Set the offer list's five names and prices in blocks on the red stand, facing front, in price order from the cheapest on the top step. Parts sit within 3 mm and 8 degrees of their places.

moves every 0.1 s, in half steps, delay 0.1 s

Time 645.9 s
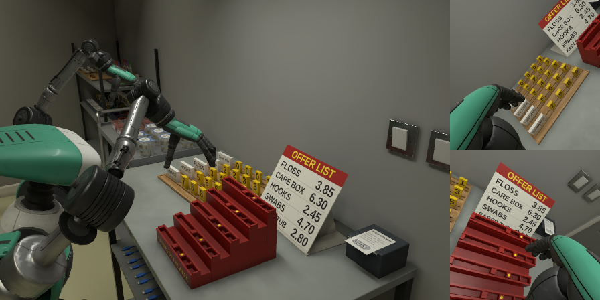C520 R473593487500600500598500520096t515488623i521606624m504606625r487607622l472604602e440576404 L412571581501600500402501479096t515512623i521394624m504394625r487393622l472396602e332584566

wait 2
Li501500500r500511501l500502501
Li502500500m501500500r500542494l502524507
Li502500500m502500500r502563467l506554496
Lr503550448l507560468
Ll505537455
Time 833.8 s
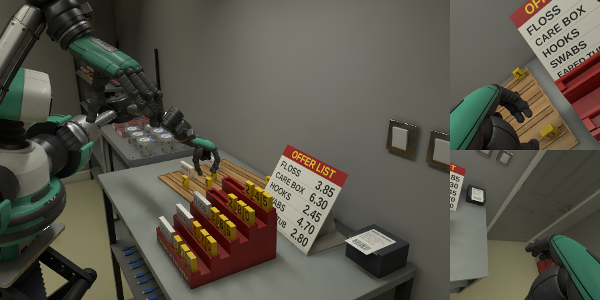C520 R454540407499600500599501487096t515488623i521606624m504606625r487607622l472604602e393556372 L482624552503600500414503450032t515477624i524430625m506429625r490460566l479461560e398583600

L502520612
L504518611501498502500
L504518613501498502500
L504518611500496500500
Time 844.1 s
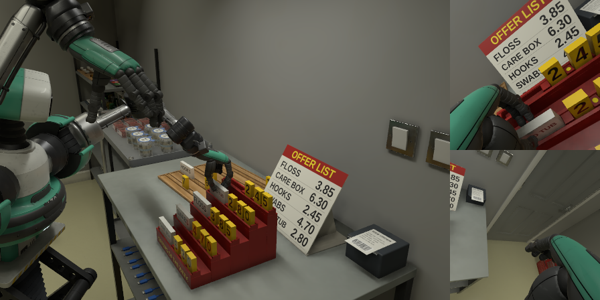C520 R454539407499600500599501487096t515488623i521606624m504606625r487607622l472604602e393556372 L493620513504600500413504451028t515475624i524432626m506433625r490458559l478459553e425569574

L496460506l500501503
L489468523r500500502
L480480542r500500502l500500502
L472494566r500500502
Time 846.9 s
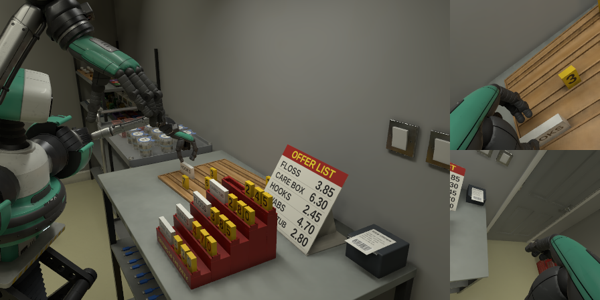C520 R454539407499600500599501487096t515488623i521606624m504606625r487607622l472604602e393556372 L458642624502600500417501445032t515477624i524430626m506430625r490460566l479461559e354613602

hold
L500502500t500498500i500505499m500503500
L500514500t500495500i500507499m500505500
L500526500i500506500m500505500
L500534500t500496500i500504500m500505500
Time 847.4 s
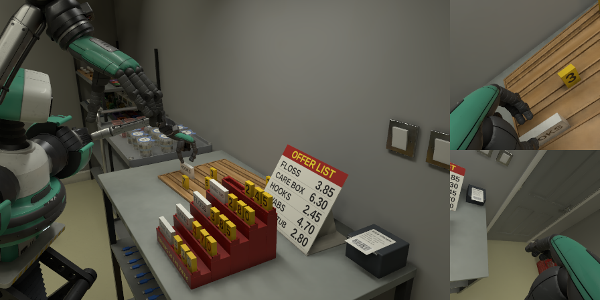C520 R454539407499600500599500487096t515488623i521606624m504606625r487607622l472604602e393556372 L458644624501600500417501445023t515473624i524436625m506434625r490460566l479461559e354613602

L499534498t500496500i500504500m500505500
L500524500t500496500i500505500m500505500
L500514500t500496500i500505500m500505500
Lt500496500i500505500m500505500
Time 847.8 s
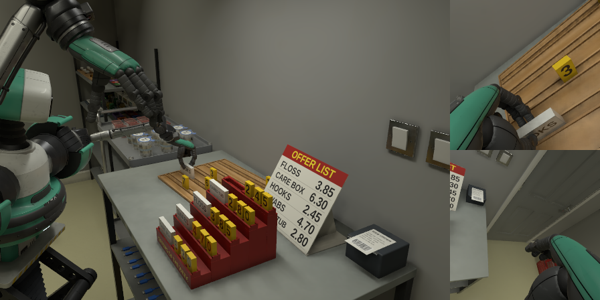C520 R454539407499600500599500487096t515488623i521606624m504606625r487607622l472604602e393556372 L458650624501600499417501445013t515469624i524441626m506440625r490460566l479461559e353613602

Lt500498500i500505500m500505500
Li500501499m500501499
Lt500492497i499503498m500503498r500500499l500500499
Lt501486495i499505497m500504497r500500497l500500497
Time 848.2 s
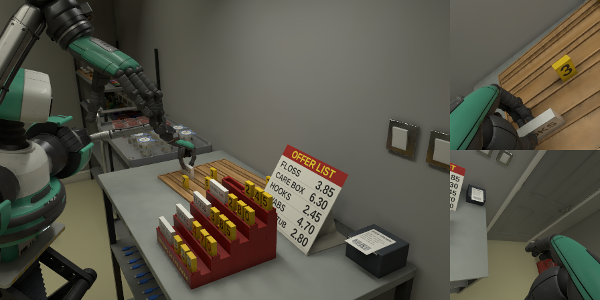C520 R454539407499600500599500487096t515488623i521606624m504606625r487607622l472604602e393556372 L458650624501600500417501445011t515468624i524443625m506442625r490460566l479461559e353613602

Lt501485495i498507498m499506497
L500496500r500500497l501500497
L500486500t501487496r500500497
L501474497r500500497l501499498e504504500
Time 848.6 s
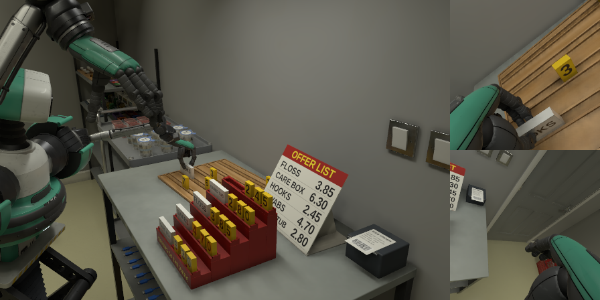C520 R454539407499600500599500487096t515488623i521606624m504606625r487607622l472604602e393556372 L458649624502600499417501445010t515467624i523443625m506442625r490460562l479460556e353613602

L508464483r500500497l500500498
L515460466
L526458443r500499497l500500498
L536456426
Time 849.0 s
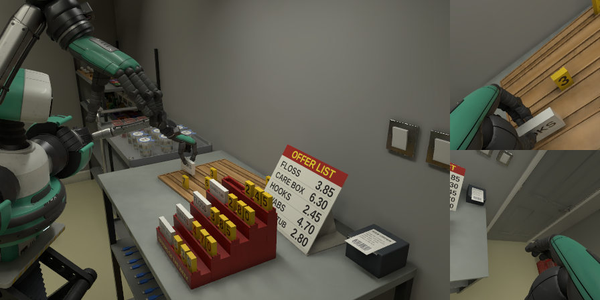C520 R454539407499600500599500487096t515488623i521606624m504606625r487607622l472604602e393556372 L461641618502600500417501445010t515467624i523443625m506442625r490460559l479460553e356612603

L541454412501502502500e548476513
L543452407503502501500r499499499l500499499
L544448406503502501500
L544448406501502502500
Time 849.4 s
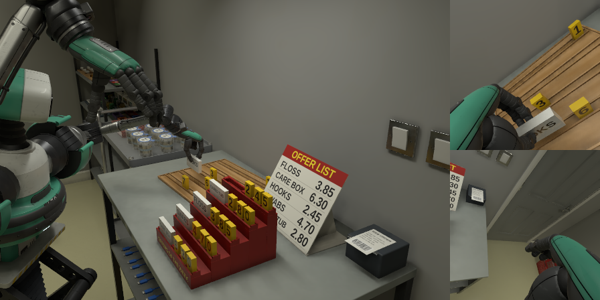C520 R454539407499600500599500487096t515488623i521606624m504606625r487607622l472604602e393556372 L469631599501600501416501446010t515467624i523443625m506442625r490458557l478459552e368605605

L544450406501502502500r500499499l500499499
L544452404503502501500
L544452404503504501500
L545450404
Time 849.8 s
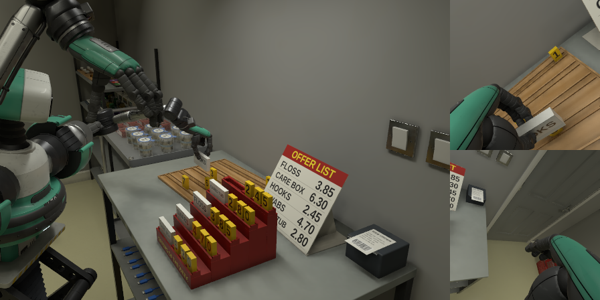C520 R454539407499600500599500487096t515488623i521606624m504606625r487607622l472604602e393556372 L478621579500600503415501447010t515467624i523443625m506442625r490458556l478458551e385592605

L545450404501504502500
L544454404e579428461
L544456404503504501500e575428454
L544454404e576436445
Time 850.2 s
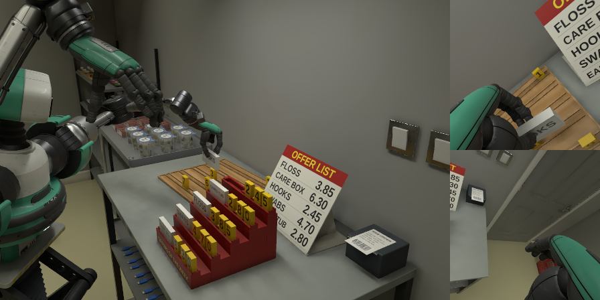C520 R454540407499600500599501487096t515488623i521606624m504606625r487607622l472604602e393557372 L488611559498600505414501449010t515467624i523443625m506442625r490458556l478458551e401578597

L545464397501504502500
L545472397503504501500
L546484396503504501500
L545494399e563468422
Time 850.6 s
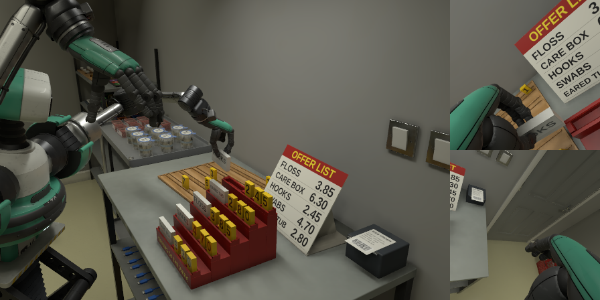C520 R454539407499600500599500487096t515488623i521606624m504606625r487607622l472604602e393556372 L497605538497600507413500451010t515467624i523443625m506442625r490458556l478458551e417568582

L539498409500502500500e553474424
L532500423502502499500
L522506448
L512510470
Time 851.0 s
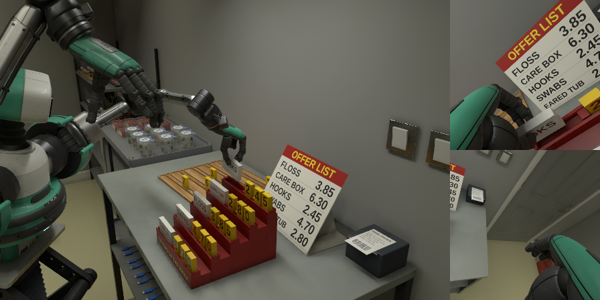C520 R454540407499600500599501487096t515488623i521606624m504606625r487607622l472604602e393557372 L504606521496600508412501452010t515467624i523443625m506442625r490458556l478458551e426565569

L506506489
L501502497
hold
hold
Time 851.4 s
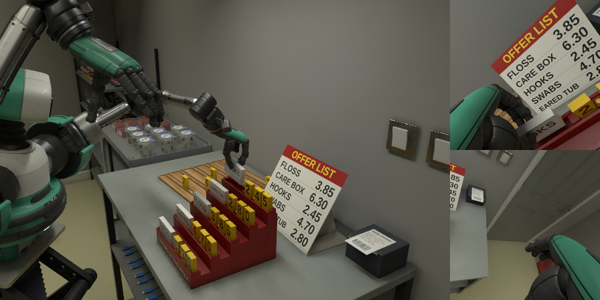C520 R454539407499600500599500487096t515488623i521606624m504606625r487607622l472604602e393556372 L505607520497600508412501452010t515467624i523443625m506442625r490458556l478458551e427565567

L500508500497500495500
L499516498498500490500
L500520500
L500518500
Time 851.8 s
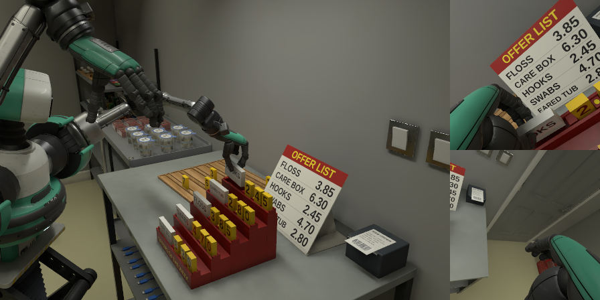C520 R454539407499600500599501487096t515488623i521606624m504606625r487607622l472604602e393557372 L505610520501600506412504452010t515467624i523443625m506442625r490458556l478458551e427566569

L501514497
L500510496
L501508497
L500508500499500498500
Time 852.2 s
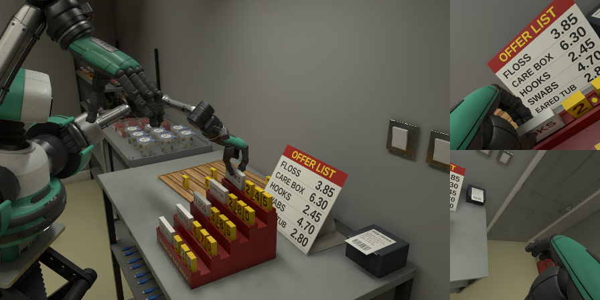C520 R454540407499600500599501487096t515488623i521606624m504606625r487607622l472604602e393557372 L506612519501600507412504452010t515467624i523443625m506442625r490458556l478458551e427567569

L499510503494500496500
L496512506491500495500
L496510506490500493500
L497506504491500495500
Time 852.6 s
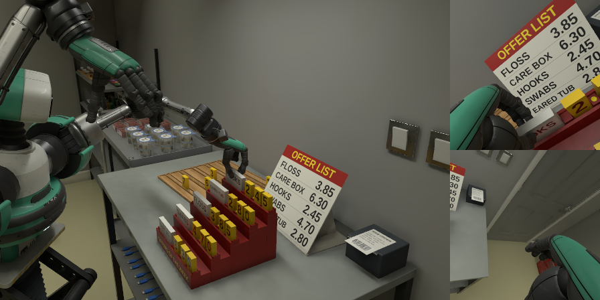C520 R454539407499600500599501487096t515488623i521606624m504606625r487607622l472604602e393557372 L505615520504600501413505452010t515467624i523443625m506442625r490458556l478458551e426569572

L499502503495500498500
hold
hold
L498500501t501494499i500504499m500503499
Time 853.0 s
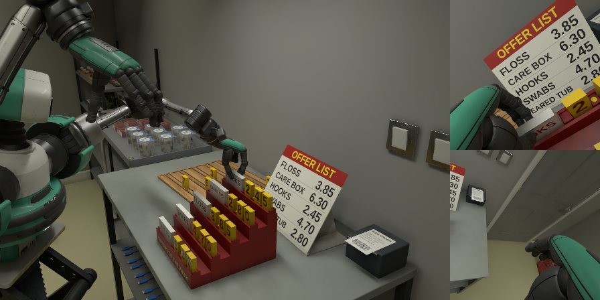C520 R454539407499600500599501487096t515488623i521606624m504606625r487607622l472604602e393557372 L505615520505600499413504452010t515467624i523443625m506442625r490458556l478458551e425570574

Lt501500500i500501500m500501500
L500500500t500501500i500499500m500499500
Lt500501500i499498500m500498500
Lt500501500i500497500m500497500
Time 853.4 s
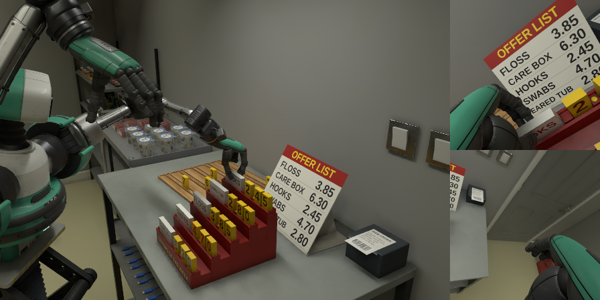C520 R454539407499600500599500487096t515488623i521606624m504606625r487607622l472604602e393556372 L505615520505600499413504452013t515469624i523441626m506441625r490458556l478458551e425570574

L500496500t500502500i500497500m500497500
L498486501t500508500i500490500m500491500r500500503l500501503e496490500
L498472501t500514500i500485500m500486500r500501504e495484498
L499462498t500518500i500482500m500482500r500503504l501502506
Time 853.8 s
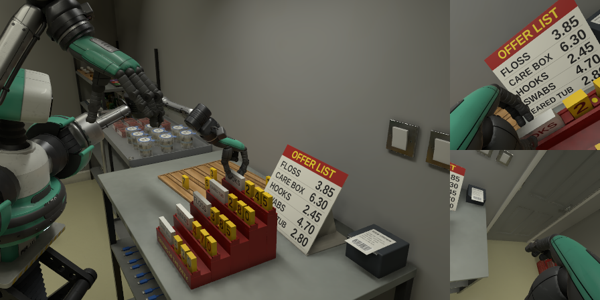C520 R454539407499600500599501487096t515488623i521606624m504606625r487607622l472604602e393556372 L505613520505600499413504452030t515477624i523431626m506431625r490458559l478459553e425568573

L495458494t500518500i500482500m500482500r500501505l500501503
L485464483t500518500i500483499m500482500r500501505l500500503
L475472470t500518500i500483499m500483500r500499503l500500502
L460478452t500517499i500485500m500483500r500500502
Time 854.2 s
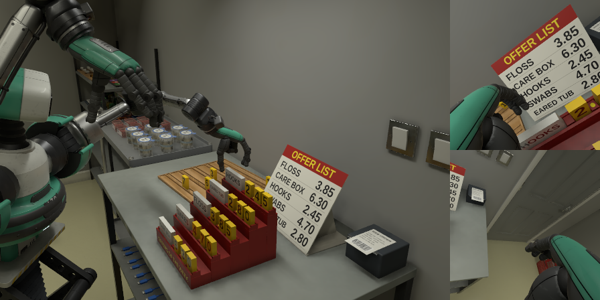C520 R454540407499600500599501487096t515488623i521606624m504606625r487607622l472604602e393556372 L502605517505600499413504452077t515500625i523408625m506408626r490460564l478460557e425565572

L447478439t500512498i500490500m500486500r500500502e502476477
L439476427501500502500i500494500l501500501e504470467
L435476422i500495499e507474463
L433474419499500503500e508472456
